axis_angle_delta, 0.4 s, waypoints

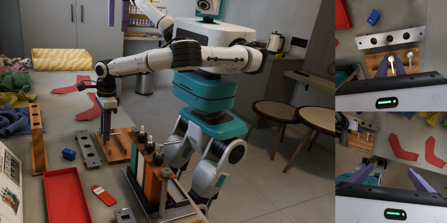R 330 -283 1194, 0 0 -100, 0 -100 0, 128. L 493 6 835, 1 0 -100, -13 -99 0, 22. Base. Camera 845 884 1362, -53 -75 -40, -84 54 10

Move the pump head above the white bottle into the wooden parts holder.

right position: 0.0 0.0 0.0
left position: -0.1 0.0 -0.9; rotation: 0.17 0.70 0.69 0.1; gripper: 0.0
base: 0.0 0.0 0.0
